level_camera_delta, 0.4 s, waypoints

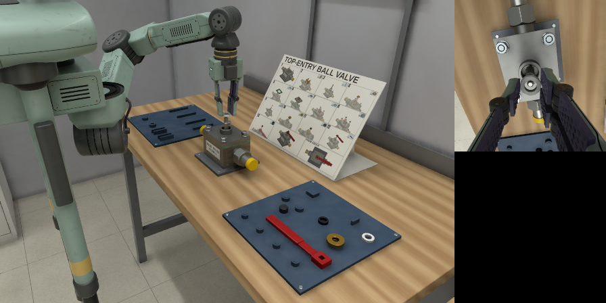R -5 369 994, 0 100 0, 93 0 36, 24. Base. Camera 534, 0 46 89, 100 0 0

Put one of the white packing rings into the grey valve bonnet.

R500527500500500500498 B500500500
